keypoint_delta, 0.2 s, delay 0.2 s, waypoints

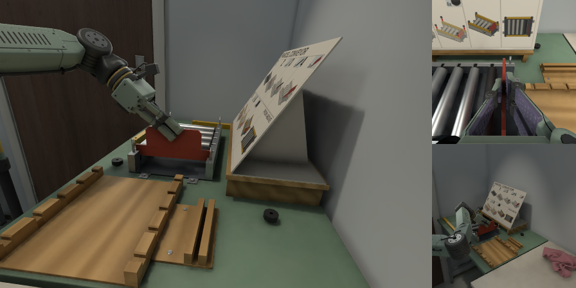R -93 159 493, 74 67 -5, -8 1 -100, 5. Base. Camera 268, 3 36 93, 100 -7 0

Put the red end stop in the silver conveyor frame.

R500510502499500491499500502 B500500500
